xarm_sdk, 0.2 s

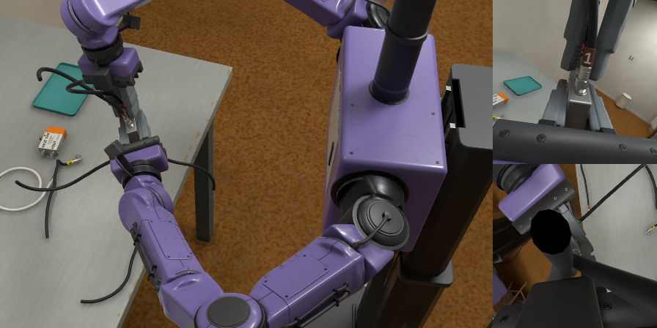R 513 13 1153, -20 9 -98, 97 -13 -21, 18. L 506 4 1109, 32 -95 1, -92 -30 27, 24. Camera 231 833 2049, 4 -63 -78, -99 -11 4
right.set_servo_cartesian([513.1, 13.0, 1153.4, -167.7, -3.3, 81.6])
right.set_gripper_position(166)
left.set_servo_cartesian([505.6, 3.8, 1109.3, 88.9, -74.6, 19.5])
left.set_gripper_position(217)

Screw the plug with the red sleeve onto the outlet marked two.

right.set_servo_cartesian([514.3, 13.3, 1153.0, -164.5, -8.7, 105.3])
right.set_gripper_position(232)
left.set_servo_cartesian([505.9, 3.4, 1108.9, 89.8, -74.6, 18.5])
left.set_gripper_position(4)
